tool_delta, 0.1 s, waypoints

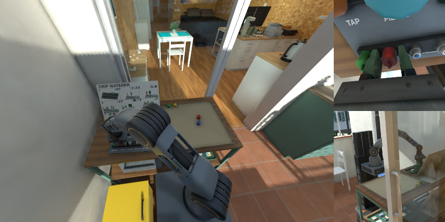R -283 645 333, -1 100 2, 100 0 7, 35. Base. Head -7 47. Camera 693, 0 73 68, 100 0 0

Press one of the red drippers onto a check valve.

R500500500500501500504 B500500500 E501500
